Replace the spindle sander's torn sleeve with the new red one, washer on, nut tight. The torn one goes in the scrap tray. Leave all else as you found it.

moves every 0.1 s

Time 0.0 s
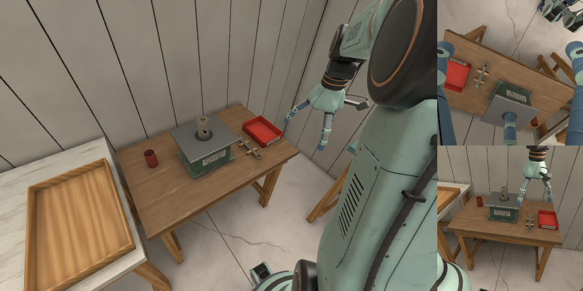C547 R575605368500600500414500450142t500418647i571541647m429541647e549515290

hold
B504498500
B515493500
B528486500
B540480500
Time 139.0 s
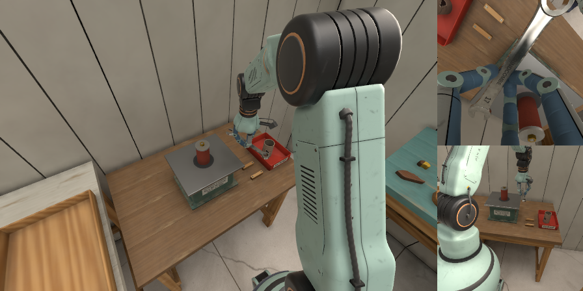C547 R523637381503600503428504430010t500475646i505503646m494503646e534526308

R464490464501490499500
R469496469500491499500
R475501475500492499500
R485506485500495500500
R494508494500497500500
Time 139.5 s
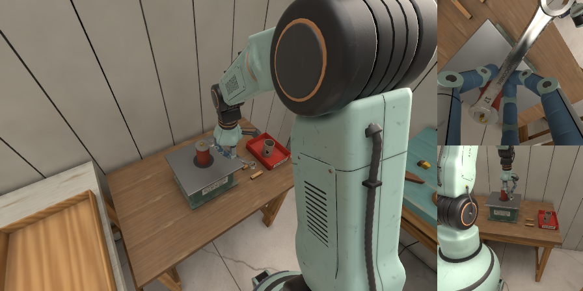C547 R509636366504600505440507420010t500475646i505503646m494503646e530521298

R498506499
hold
hold
hold
R500502500499499504500
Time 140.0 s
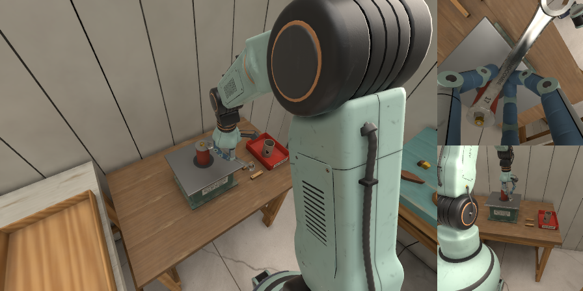C547 R508638366504600505441506420010t500475646i505503646m494503646e530521299

R499504500500499507500
R498504500
R496503501
R495502502
R495501502
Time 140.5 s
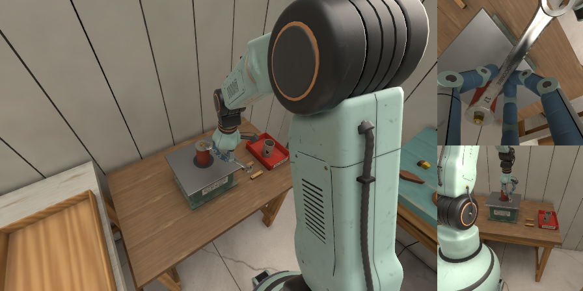C547 R506640366498600505441503419010t500475646i505503646m494503646e530522300

R497500501
R498499501
R499499502
R499500502
hold
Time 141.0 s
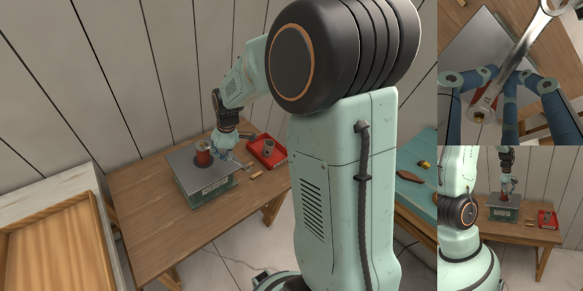C547 R505640367498600505441503419010t500475646i505503646m494503646e529522300

R499499501
R498499501
R497500501
hold
R499500500
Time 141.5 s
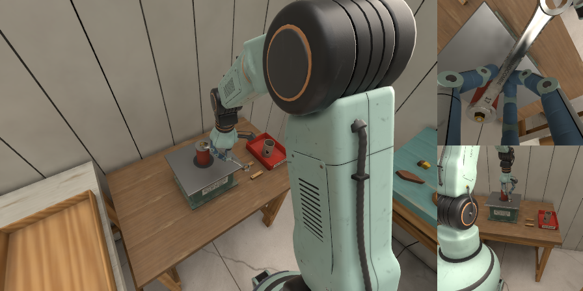C547 R504640368498600505441503419010t500475646i505503646m494503646e529523301

hold
hold
R497499501t500516494i482489487m518489487
R494499502t500521491i477486481m523486481
R493500502t500521490i476486480m524486480
R494500502t500521490
